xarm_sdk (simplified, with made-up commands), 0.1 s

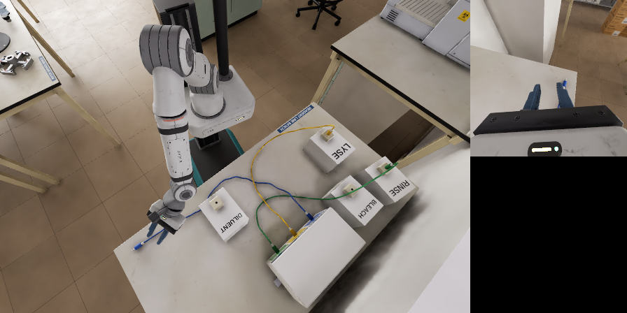R 519 -394 167, 31 -72 -62, -86 -49 14, 32. Base. Camera 689 -173 927, -38 19 -91, 45 89 0
arm.set_servo_cartesian([518.9, -393.7, 166.7, 166.9, -50.1, -50.1])
arm.set_gripper_position(249)
base.move(0.0, 0.0, 0.0)

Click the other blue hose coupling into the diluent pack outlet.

arm.set_servo_cartesian([499.8, -436.4, 138.2, 172.0, -50.7, -62.1])
